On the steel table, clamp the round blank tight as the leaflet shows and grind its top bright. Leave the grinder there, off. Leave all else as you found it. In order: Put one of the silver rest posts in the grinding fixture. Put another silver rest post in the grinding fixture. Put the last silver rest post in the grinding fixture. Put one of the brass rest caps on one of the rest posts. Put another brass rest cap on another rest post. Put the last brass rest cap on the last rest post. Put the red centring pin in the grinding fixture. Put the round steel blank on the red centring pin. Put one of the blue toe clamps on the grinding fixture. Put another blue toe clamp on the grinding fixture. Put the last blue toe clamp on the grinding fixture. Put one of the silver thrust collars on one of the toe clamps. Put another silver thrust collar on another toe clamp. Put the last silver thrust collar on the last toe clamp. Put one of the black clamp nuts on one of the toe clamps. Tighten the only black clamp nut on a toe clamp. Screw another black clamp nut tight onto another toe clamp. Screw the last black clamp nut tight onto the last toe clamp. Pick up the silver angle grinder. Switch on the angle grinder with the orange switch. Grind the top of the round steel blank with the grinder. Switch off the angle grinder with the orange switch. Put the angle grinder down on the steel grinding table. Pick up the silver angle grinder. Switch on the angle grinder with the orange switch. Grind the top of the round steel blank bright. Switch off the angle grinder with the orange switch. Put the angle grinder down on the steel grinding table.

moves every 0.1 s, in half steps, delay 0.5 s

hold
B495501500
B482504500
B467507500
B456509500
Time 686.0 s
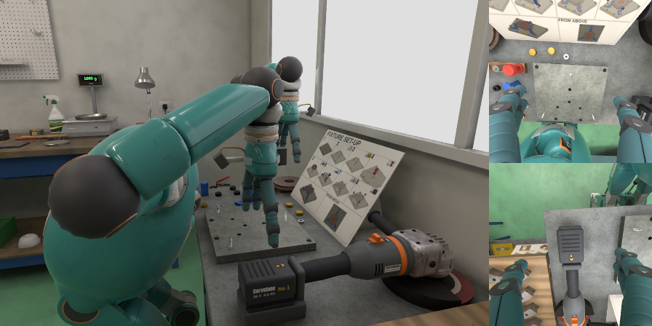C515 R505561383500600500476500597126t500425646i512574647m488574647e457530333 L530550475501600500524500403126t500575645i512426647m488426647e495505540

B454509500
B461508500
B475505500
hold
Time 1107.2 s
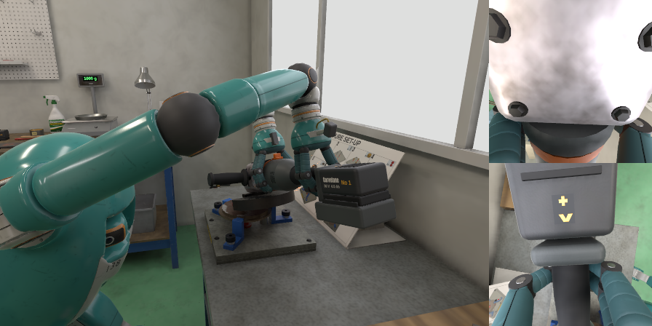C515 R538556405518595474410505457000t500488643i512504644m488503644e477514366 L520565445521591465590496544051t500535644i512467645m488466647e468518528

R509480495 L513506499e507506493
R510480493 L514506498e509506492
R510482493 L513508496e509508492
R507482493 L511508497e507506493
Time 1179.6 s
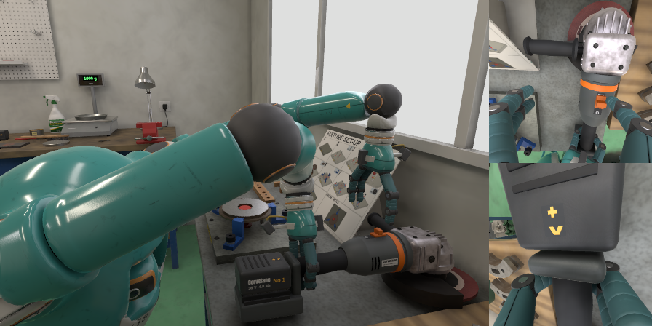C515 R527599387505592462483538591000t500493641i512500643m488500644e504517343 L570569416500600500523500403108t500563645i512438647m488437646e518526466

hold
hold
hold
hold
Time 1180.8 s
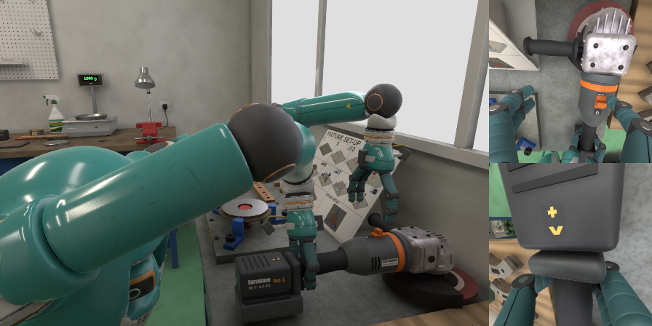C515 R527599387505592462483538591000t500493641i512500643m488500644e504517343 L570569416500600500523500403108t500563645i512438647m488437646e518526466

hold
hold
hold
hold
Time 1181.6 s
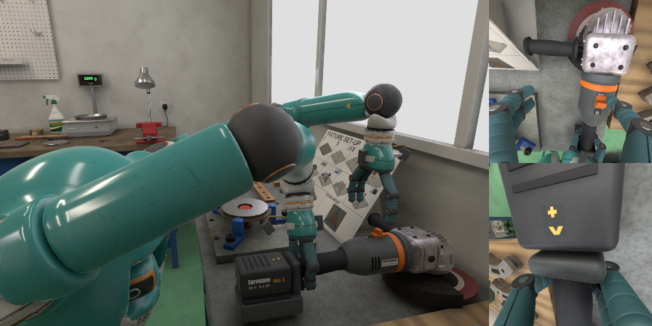C515 R527599387505592462483538591000t500493641i512500643m488500644e504517343 L570569416500600500523500403108t500563645i512438647m488437646e518526466

hold
hold
hold
L497506500
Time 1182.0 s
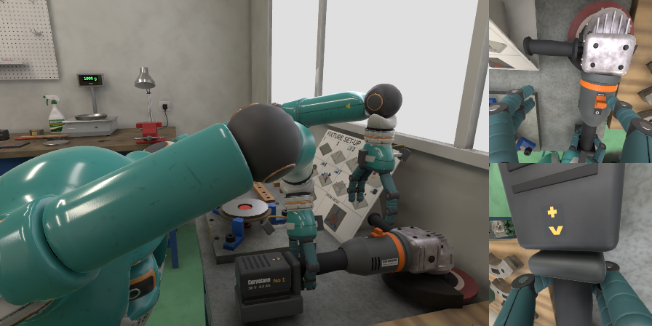C515 R527599387505592462483538591000t500493641i512500643m488500644e504517343 L570569416500600500523500403108t500563645i512438647m488437646e518526466

L497514500
L497524500
L497530500
L496524498
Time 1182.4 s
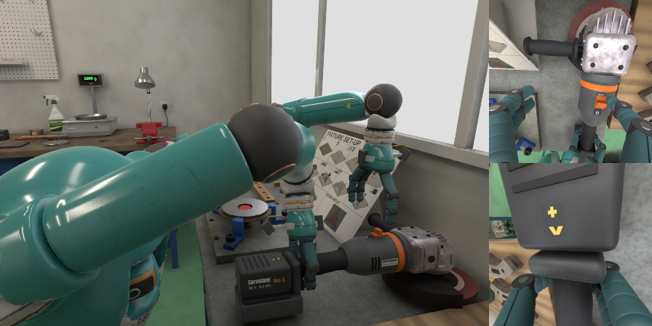C515 R527599387505592462483538591000t500493641i512500643m488500644e504517343 L570569416500600500523500403108t500563645i512438647m488437646e518526466

L493512498
L486506497e496496507
L479504495
L473502495t500500501
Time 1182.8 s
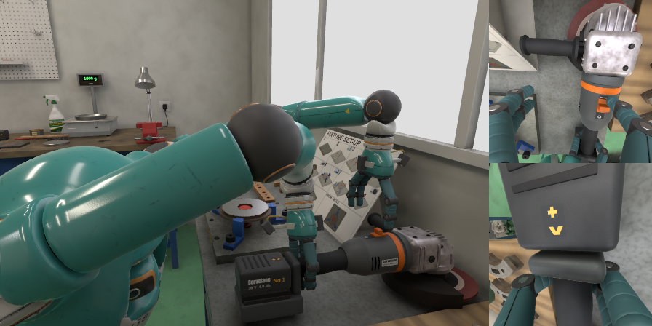C515 R527599387505592462483538591000t500493641i512500643m488500644e504517343 L570573416500600500523500403108t500563645i512438647m488437646e518527467

L476500495
L478498494
L476498492
L480494494t500499500
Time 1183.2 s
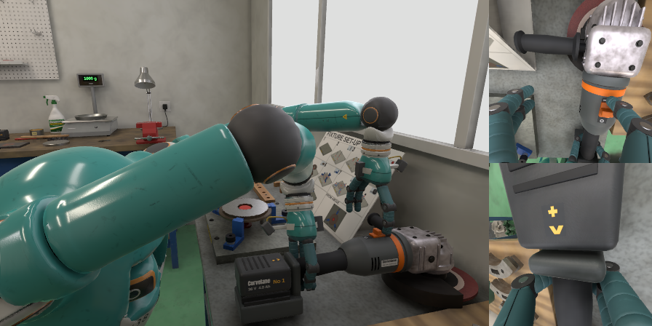C515 R527600387505592462483538591000t500493641i512500643m488500644e504517343 L569575415500600500523500403108t500563645i512438647m488437646e518528469

L486486494
L494474497
L501460499t500499500
L501460499
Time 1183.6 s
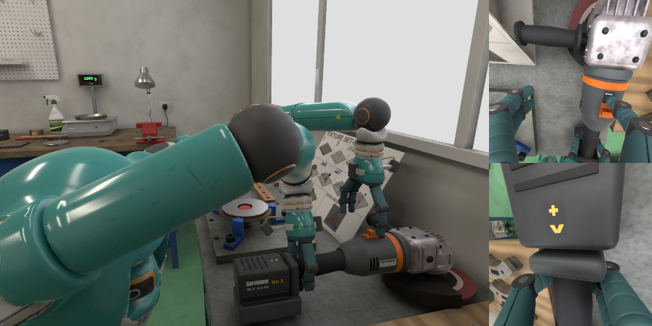C515 R526600387505592462483538591000t500493641i512501643m488500644e504517342 L565575415501600500525500403109t500564646i512438647m488437646e517527471

L501472501
L501486501
Lt500501500
hold
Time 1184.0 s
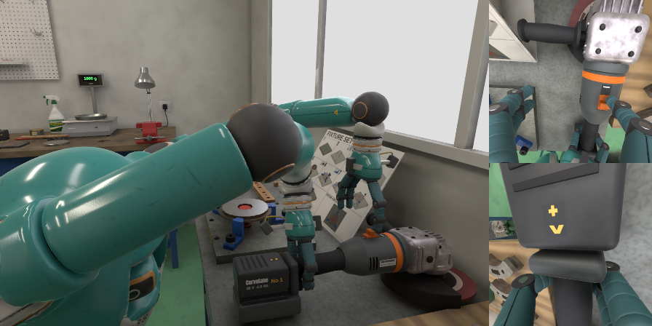C515 R527599387506592462483538591000t500493641i512500643m488500644e503517342 L563571414500600500524500403108t500563646i512438647m488437646e516526471

hold
hold
L500498500
hold
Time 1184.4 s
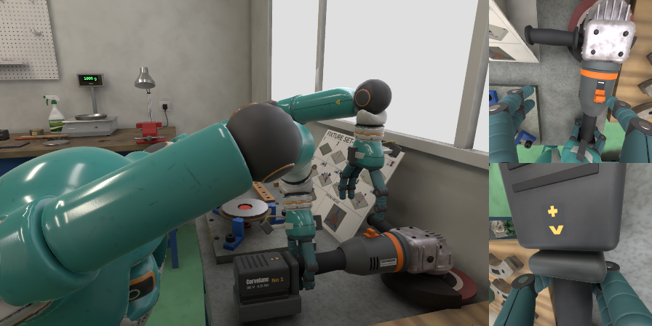C515 R527599387505593462483538591000t500493641i512500643m488500644e503517342 L564566414500600500523500403108t500562646i512438647m488437646e516524469

hold
L500500500
hold
hold
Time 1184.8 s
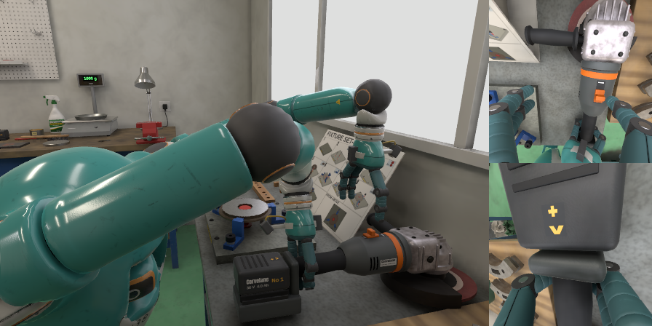C515 R527599387505593462483538591000t500493641i512500643m488500644e504517342 L564566414500600500523500403109t500563646i512438647m488437646e516524469

hold
hold
hold
hold
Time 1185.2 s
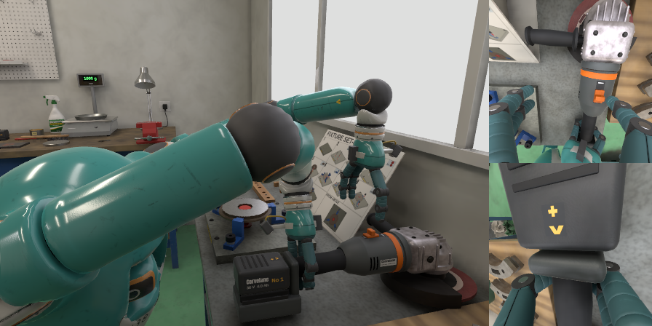C515 R527599387505593462483538591000t500493641i512500643m488500644e504517342 L564566414500600500523500403109t500563646i512438647m488437646e516524469

hold
hold
hold
hold
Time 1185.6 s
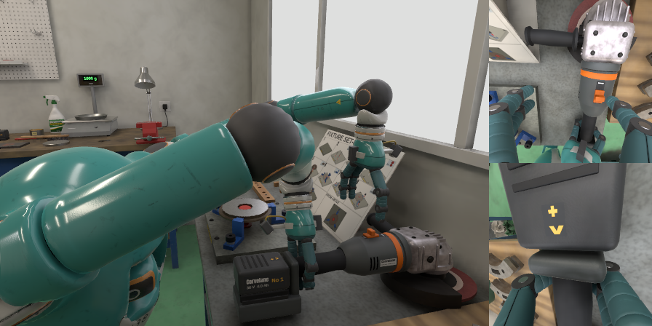C515 R527599387505593462483538591000t500493641i512500643m488500644e504517342 L564566414500600500523500403109t500563646i512438647m488437646e516524469

hold
hold
hold
hold
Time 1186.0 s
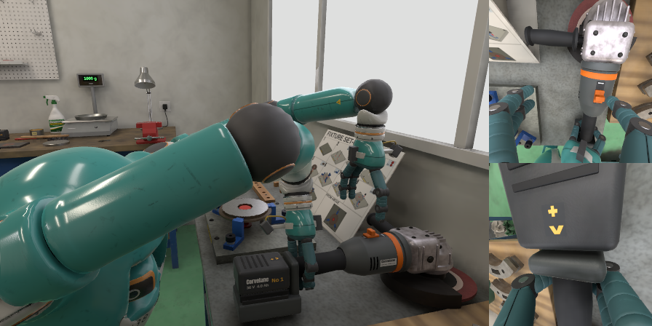C515 R527599387505593462483538591000t500493641i512500643m488500644e504517342 L564566414500600500523500403109t500563646i512438647m488437646e516524469

hold
hold
hold
hold
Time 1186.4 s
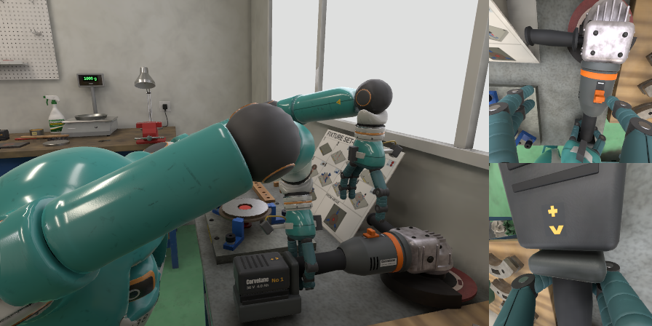C515 R527599387505593462483538591000t500493641i512500643m488500644e504517342 L564566414500600500523500403109t500563646i512438647m488437646e516524469

hold
hold
Rt500512494m500486493 L499498501
R503498500t500506497i500495498m500493497 L497492500
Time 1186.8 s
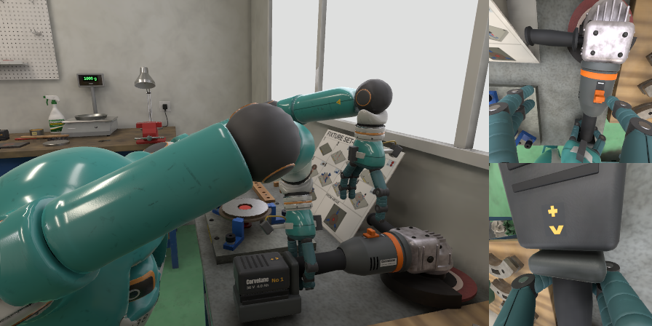C515 R527599387505593462483538591000t500493641i512500643m488500644e504517342 L564566414500600500523500403109t500563646i512438647m488437646e516524469

Rt500499500i500500501m500499500 L496484498
Rt500498500i500501500m500501500 L493470498500502500500
Rt500497500i500502500m500502500 L490458498500504500500
Rt500497500i500502499m500502499 L489454497500504500500
